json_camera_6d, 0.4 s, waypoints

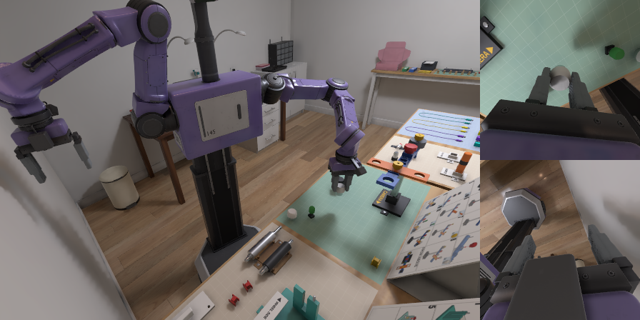R -448 25 577, 9 84 53, -87 33 -36, 94. L 380 103 855, 9 85 53, -100 6 7, 34. Base. Camera 682, -10 -84 -53
{"right": {"position": [-0.448, 0.025, 0.577], "rotation": [0.476, 0.430, -0.767, -0.874, 0.326, -0.360], "gripper": 0.094}, "left": {"position": [0.380, 0.103, 0.855], "rotation": [-0.028, 0.531, -0.847, -0.995, 0.064, 0.072], "gripper": 0.034}, "base": [0.000, 0.000, 0.000]}

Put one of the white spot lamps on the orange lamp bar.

{"right": {"position": [-0.448, 0.024, 0.578], "rotation": [0.476, 0.430, -0.767, -0.874, 0.326, -0.360], "gripper": 0.094}, "left": {"position": [0.380, -0.018, 0.791], "rotation": [-0.056, 0.535, -0.843, -0.995, 0.042, 0.093], "gripper": 0.000}, "base": [0.000, 0.000, 0.000]}
